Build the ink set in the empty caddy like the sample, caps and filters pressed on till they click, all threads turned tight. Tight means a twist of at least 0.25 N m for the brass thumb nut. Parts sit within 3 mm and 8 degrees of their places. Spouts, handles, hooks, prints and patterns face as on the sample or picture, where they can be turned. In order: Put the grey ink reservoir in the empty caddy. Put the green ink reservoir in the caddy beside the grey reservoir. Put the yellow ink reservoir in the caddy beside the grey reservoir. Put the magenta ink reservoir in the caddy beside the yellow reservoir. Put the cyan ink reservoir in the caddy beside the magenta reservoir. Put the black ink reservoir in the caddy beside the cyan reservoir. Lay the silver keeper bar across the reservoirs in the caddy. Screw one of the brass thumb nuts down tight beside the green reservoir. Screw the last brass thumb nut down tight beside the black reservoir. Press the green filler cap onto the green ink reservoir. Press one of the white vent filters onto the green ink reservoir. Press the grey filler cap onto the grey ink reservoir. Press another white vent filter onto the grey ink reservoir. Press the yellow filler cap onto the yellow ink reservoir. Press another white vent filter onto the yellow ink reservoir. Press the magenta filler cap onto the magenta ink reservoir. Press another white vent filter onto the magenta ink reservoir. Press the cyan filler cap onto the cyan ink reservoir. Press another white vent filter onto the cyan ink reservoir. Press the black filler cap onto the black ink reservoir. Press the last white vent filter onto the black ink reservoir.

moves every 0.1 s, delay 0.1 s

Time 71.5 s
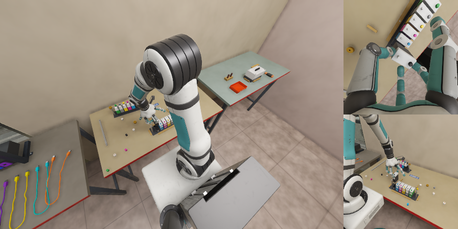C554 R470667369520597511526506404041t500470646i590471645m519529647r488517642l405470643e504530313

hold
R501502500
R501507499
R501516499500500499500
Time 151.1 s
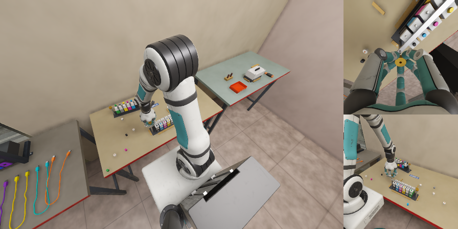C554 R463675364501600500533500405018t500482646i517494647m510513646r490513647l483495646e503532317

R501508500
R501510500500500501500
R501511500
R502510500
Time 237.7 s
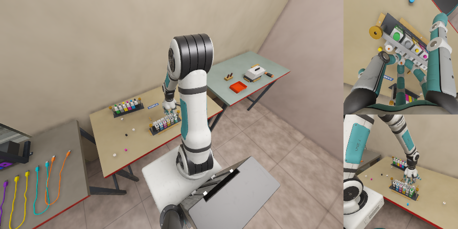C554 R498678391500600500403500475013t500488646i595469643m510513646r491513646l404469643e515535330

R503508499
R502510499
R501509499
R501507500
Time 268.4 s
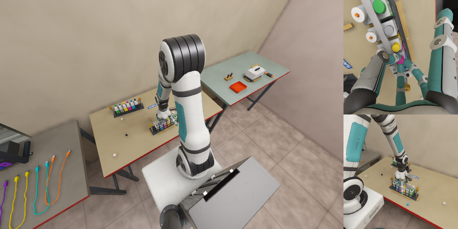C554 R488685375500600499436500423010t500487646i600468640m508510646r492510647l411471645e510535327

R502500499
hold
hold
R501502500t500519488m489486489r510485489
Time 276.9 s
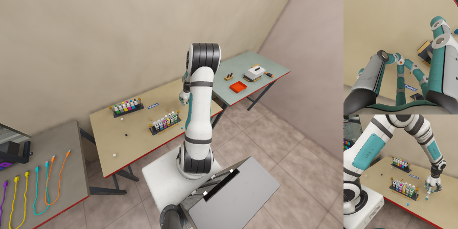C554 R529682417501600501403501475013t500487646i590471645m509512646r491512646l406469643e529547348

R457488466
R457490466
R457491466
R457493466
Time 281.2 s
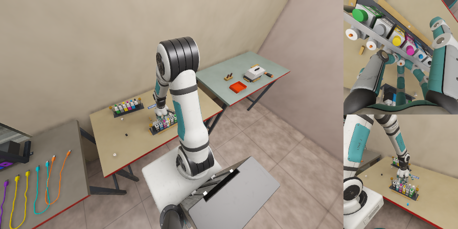C554 R484686384499600501403500475012t500487645i589471645m508512645r492512645l409470644e507538333

R501517499
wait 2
R502510499t500511494m494492496r506492496
R502504499t500501500m500499500r500499500l499500500
R502500499t500499500m501500500r500500499
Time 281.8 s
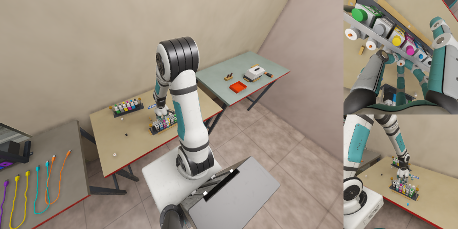C554 R484686383499600501403500476012t500487645i589471645m508512645r492512645l411471645e507538333

R502498499r500500499
R502498499t500499499m500500499r500500499
Rt500499500i502499499m500501500r500501500l499499499
Rt500494500i503499499m503504500r498504500l498499499
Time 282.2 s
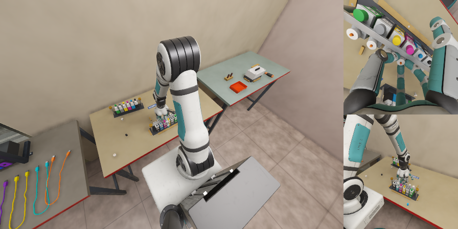C554 R484685382500600500403500475017t500485645i589471645m510513645r490514645l410471645e508537331

Rt500488501i513496493m507509501r494509501l488496493
R501497499t500484501i516495490m508511501r493509501l487496492
R502495499t500483502i515495490m508510502r495506502l487496492
R503488500t500485502i511496491m504505501r498502501l489496492
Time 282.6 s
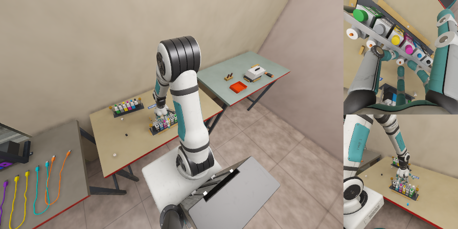C554 R484684382500600500403500475035t500477644i602467638m516522646r485521646l399467639e508537331

R505480501500500500500t500487503i508497494m500500501l491497492
R516471498500499500500l494498494
R528465493500497500500t500503501m498498500
R539466489500496500500t500508500i501500499l497499498
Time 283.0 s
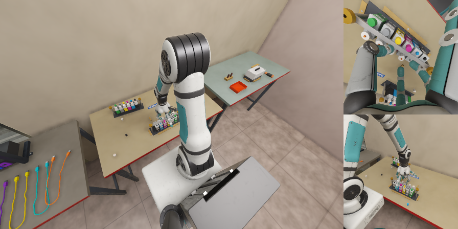C554 R489675381500600500403500474047t500463647i612463630m517524647r484522647l389464630e512533324

R546472487500496500500
R551483487499495500500
R553495487499495499500t500502500
R549513488500495499500
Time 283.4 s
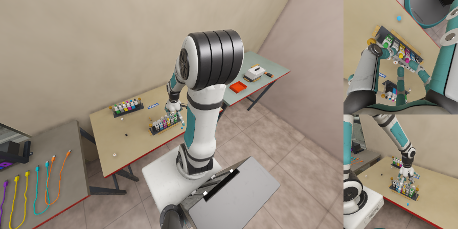C554 R508665376499600500405499468040t500471647i612463629m516523647r484522647l387463629e522527311

R541530489500496499500
R529544492500497499500
R517551496500498499500
R508549498
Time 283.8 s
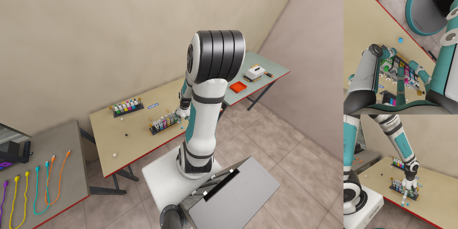C554 R524679373500600500407500463040t500472647i612463629m516523647r484522647l387463629e526529317

R503541499
R501529499
R501518499
R500509499
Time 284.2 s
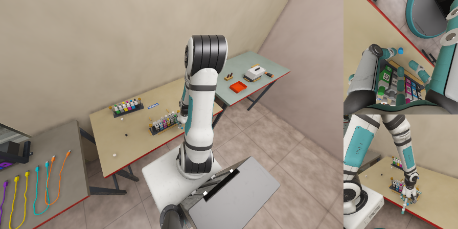C554 R525695372500600500407500462040t500472647i612463629m516523647r484522647l387463629e526538336

R500505499
hold
hold
hold
R501501499t500504500m498497500r502497500
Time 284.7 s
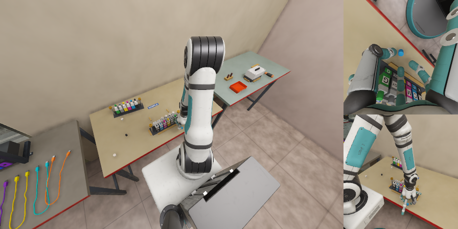C554 R525697372500600500407500463040t500472647i612463629m516523647r484522647l387463629e526539337

R501504499t500506500m497496500r503496500
R500509499t500506500m497496500r503496500
R500513499t500506500m497495500r503496500
R500515500t500506500m497495500r503496500
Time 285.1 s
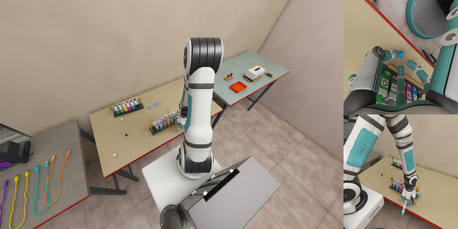C554 R525701372500600500407500463028t500479647i612463629m513519647r487518647l387463629e526541341

R501514499t500506500m497495500r503496500
R501510499t500506500m497495500r503495500
R500505500t500506500m497495500r503495500
R500502499t500506500m496495500r503495500
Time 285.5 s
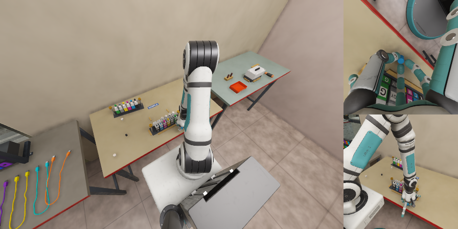C554 R525705372500600500407500463017t500485647i612463629m510514647r490514647l387463629e526544344

Rt500506499m496495499r504495499
Rt500505497m497497497r503497497
Rt500511493i496501504m494492494r506492494l503501503
Rt500517488i494502505m491488490r509488490l506502505
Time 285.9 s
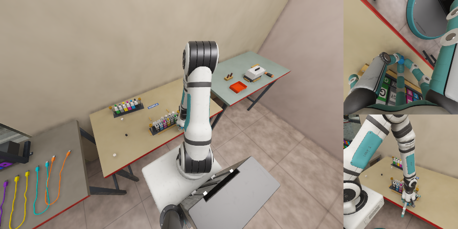C554 R525706372500600500407500463012t500488647i612464630m509512647r491512647l388463630e525545345

Rt500517488i494502505m490487490r510487490l507503506
Rt500516489i494502505l506502505
Ri494502505l506502505
R501498500i494502505l506502505
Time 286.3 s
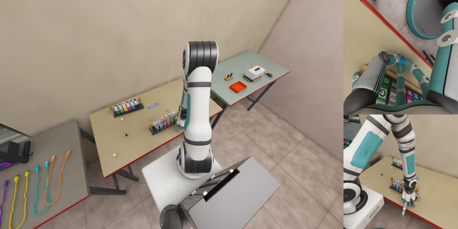C554 R525706372500600500407500463010t500489646i606466635m509511646r491512646l394466635e525545345

R501495500i494502504l506502504
R500487499i495502504
R500476498
R501464499t500515490i496501502l504501503
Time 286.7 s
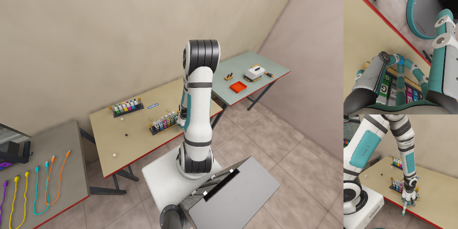C554 R525700372500600500407500463010t500489646i599468641m509511646r491512646l401468640e526541340

R501453499i501500499l506502503
R493449499500497500500l504501502
R481453498500493500500l500500499
R467463499499488501500l502501501
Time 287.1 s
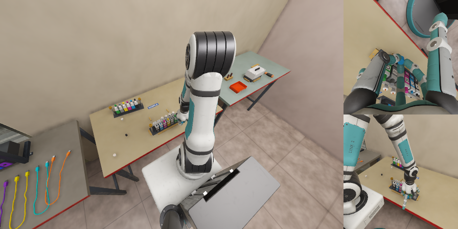C554 R522682372500600501408501460010t500489646i595469643m509511646r491512646l406469643e525532325

R455476499499483501500l504502502
R448489499500481500500
R446498499500481500500
R448504499499482501500
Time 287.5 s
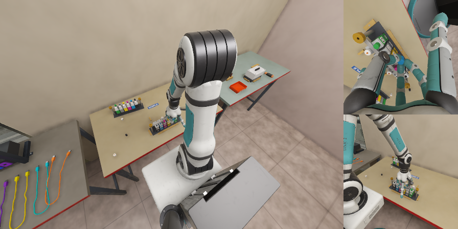C554 R500673372501600500423501436010t500489646i595469643m509511646r491512646l409471645e519528315

R452508499499485501500
R462510499500489501500
R474510499500494501500
R486507499500497501500
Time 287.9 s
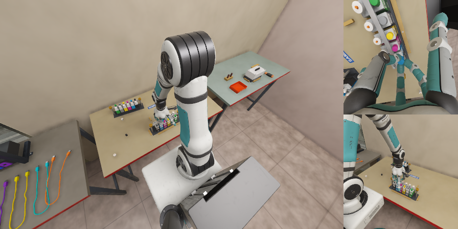C554 R485676371501600500435500424010t500489646i595469643m509511646r491512646l410471645e512530318

R494504499
R498502500
hold
hold
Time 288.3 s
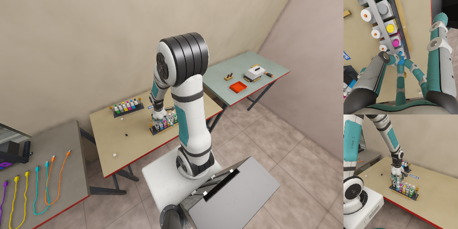C554 R481678371500600500436500423010t500489646i595469643m509511646r491512646l410471645e509532320

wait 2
R501501499
R502504500
R503507500
R502508500
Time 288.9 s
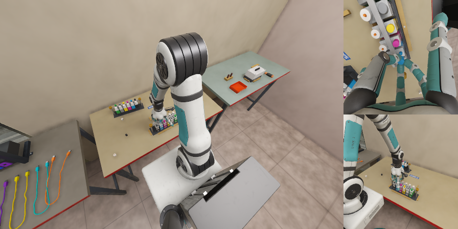C554 R481679371500600500436500423010t500489646i595469643m509511646r491512646l410471645e509532321

R501509500
R501509500t500515491m489488491r510488491l501500500
R502508500
R502505500
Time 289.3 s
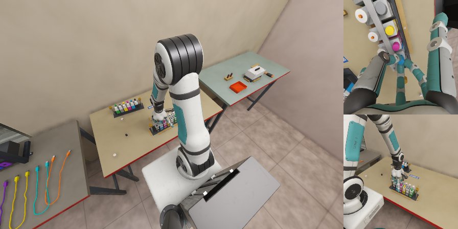C554 R482684371500600500436500423010t500489646i595469643m509511646r491512646l410471645e507534324

hold
R501500499
hold
hold
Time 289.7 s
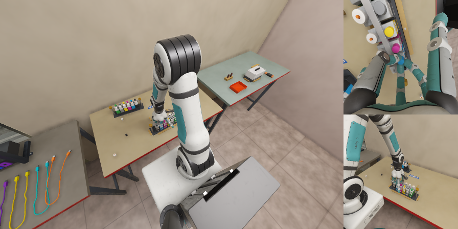C554 R482685371500600500436500423010t500489646i595469643m508511646r491512646l411471645e507535326

R501502500t500518489m488486489r512486489
R501505500t500520487m486484487r513484487
R502508499r513483487
R502511499t500520486
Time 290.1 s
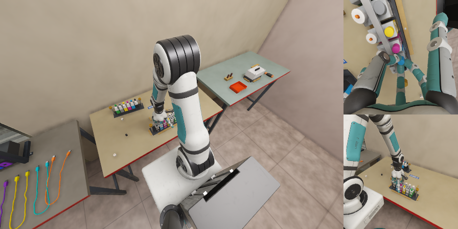C554 R481686372500600500436500423010t500489646i595469643m508511646r492511646l411471645e506535327

R501513499t500522485m488484488r512484488
R501515500
R502516500
R502516499
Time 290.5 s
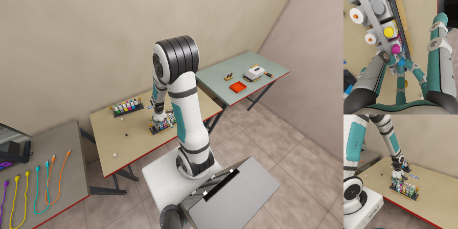C554 R481687372499600500436500423009t500490646i595469643m509510645r492511645l411471645e505536328

hold
hold
R501509500t500511493i502499499m493492495r506491495
R501503500t500499500i501500500m500500501r500499500
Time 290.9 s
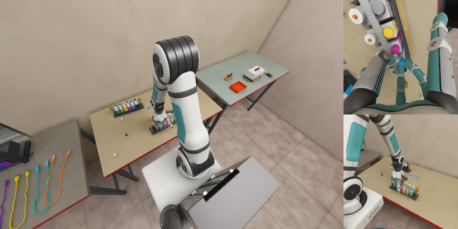C554 R481686372500600500436500423010t500489646i595469643m509510645r492512646l411471645e506536328

R501499500r500500499
R501497500m501500500r500500499
R502497500t500500499m500500499r500500499
Rt500499499i502499499m500501499r500500499l498499499
